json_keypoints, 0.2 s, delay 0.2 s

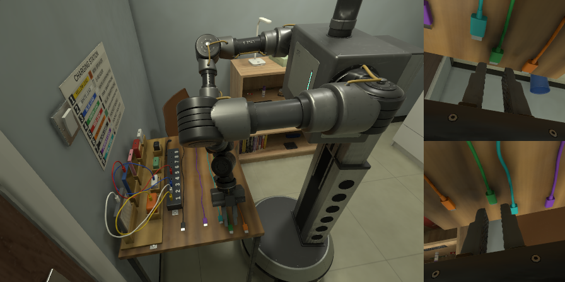R 459 -199 40, 8 -49 -87, 99 16 0, 18. L 375 292 40, -9 50 -86, -99 -17 0, 22. Base. Camera 405 686 728, 4 -77 -63, -100 -2 -4
{"right": {"points": [449.5, -140.4, 144.1, 440.3, -202.5, 40.1, 477.6, -196.4, 40.0]}, "left": {"points": [385.9, 232.1, 144.1, 354.9, 288.0, 40.5, 396.0, 295.0, 40.4]}, "base": [0.0, 0.0, 0.000]}

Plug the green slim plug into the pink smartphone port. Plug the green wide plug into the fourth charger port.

{"right": {"points": [449.8, -140.7, 144.2, 440.6, -202.7, 40.1, 477.8, -196.6, 40.1]}, "left": {"points": [385.9, 230.1, 143.7, 354.9, 286.0, 40.0, 396.1, 293.1, 39.9]}, "base": [0.1, 0.0, 0.000]}
